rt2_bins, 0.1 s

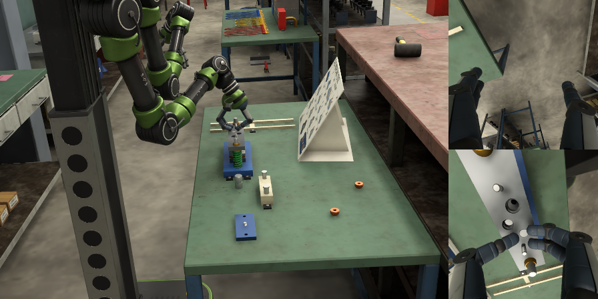R 366 156 111, -8 1 -100, -97 21 8, 11, tips 0 -15 129, 12 13 129, -12 13 130. L 100 619 254, -6 15 -99, -91 39 12, 126, tips 0 75 145, 12 -74 147, -12 -74 147. Base. Camera 405 -1564 822, -4 91 -41, 100 2 -6

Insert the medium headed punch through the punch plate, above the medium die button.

0 128 128 128 128 128 128 225 128 128 128 128 128 128 128 128 128 128 128 128 128 128 128 0 128 128 128 128 128 128 128 128 128 128 128 128
